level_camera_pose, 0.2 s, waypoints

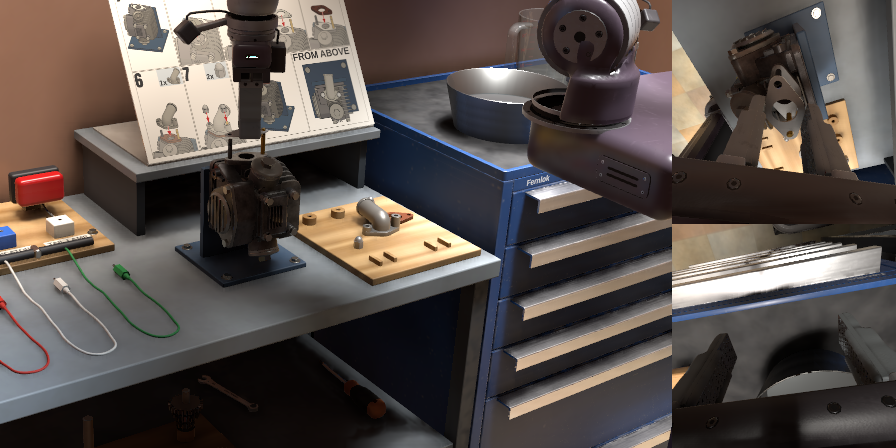R 442 481 1701, 0 100 0, -80 0 -59, 94. L -90 494 1463, 1 100 -1, -10 1 99, 35. Base. Camera 703, 2 40 92, 100 -6 0
R610620675500600500420500441094 L478623616501600499490501599035 B500500500

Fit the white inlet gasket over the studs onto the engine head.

L478625616501600499490501599030
